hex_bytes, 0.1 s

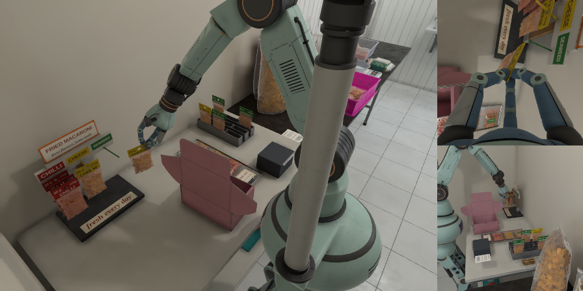R -231 590 747, -52 84 -15, -55 -19 81, 0, tips 0 -9 146, 6 4 146, -6 4 146. Base. Camera 837, 1 62 78, 100 -1 0

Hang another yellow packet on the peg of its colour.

8EA7CF8CA85780F77BFFF800800800800800800800800800800800800
